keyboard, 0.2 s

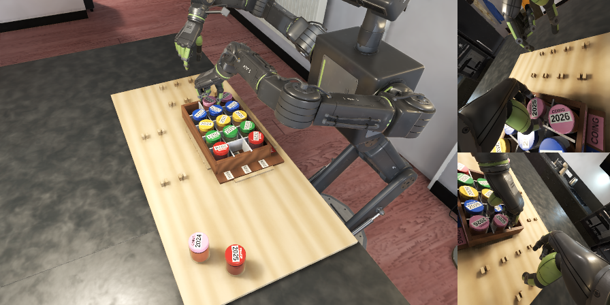R -127 611 1080, 0 100 0, -51 0 -86, 35, tips 15 12 124, 15 81 125, 6 44 74, -10 40 66, -21 39 60. L -64 675 938, 0 100 -1, 93 0 -36, 27, tips 15 -18 124, 14 -74 125, 7 -45 63, -10 -42 56, -22 -42 51. Base. Camera 759, 0 70 71, 100 0 0

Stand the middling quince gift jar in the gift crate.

R> x1 L> z4 thumb 0 6 0 index 0 -7 1
